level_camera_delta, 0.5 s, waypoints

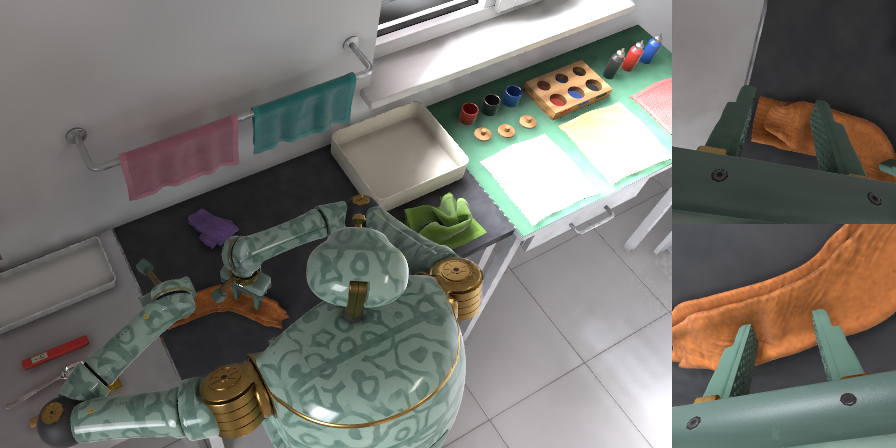R -127 1433 734, 0 100 -1, -90 1 45, 46. L -311 1344 693, -29 82 49, 85 -1 52, 46. Base. Camera 1451, 5 83 56, 100 -6 0

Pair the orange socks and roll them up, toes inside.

R499505500500500500496 L500500500 B500500500
